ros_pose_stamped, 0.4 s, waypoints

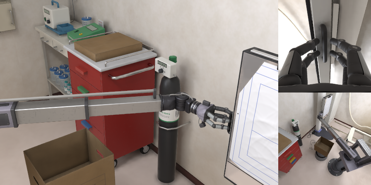R 233 -1250 981, -52 -85 -4, 85 -52 0, 24, tips 19 -19 147, 18 21 146, -18 21 146, -18 -21 147. Camera -990 -1056 1742, 87 14 -46, 16 -99 0
pose: {position: {x: 0.2329, y: -1.2505, z: 0.9813}, orientation: {x: 0.631, y: 0.352, z: -0.603, w: 0.338}}
gripper: {position: 0.0244}
thumb: {thumb_x: 0.0188, thumb_y: -0.0194, thumb_z: 0.1469}
index: {index_x: 0.0184, index_y: 0.0210, index_z: 0.1465}
middle: {middle_x: -0.0184, middle_y: 0.0211, middle_z: 0.1464}
ring: {ring_x: -0.0184, ring_y: -0.0207, ring_z: 0.1468}

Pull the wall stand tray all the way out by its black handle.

pose: {position: {x: 0.2330, y: -1.2505, z: 0.9812}, orientation: {x: 0.631, y: 0.352, z: -0.603, w: 0.338}}
gripper: {position: 0.0099}
thumb: {thumb_x: 0.0188, thumb_y: -0.0104, thumb_z: 0.1469}
index: {index_x: 0.0184, index_y: 0.0148, index_z: 0.1464}
middle: {middle_x: -0.0184, middle_y: 0.0136, middle_z: 0.1464}
ring: {ring_x: -0.0184, ring_y: -0.0133, ring_z: 0.1468}
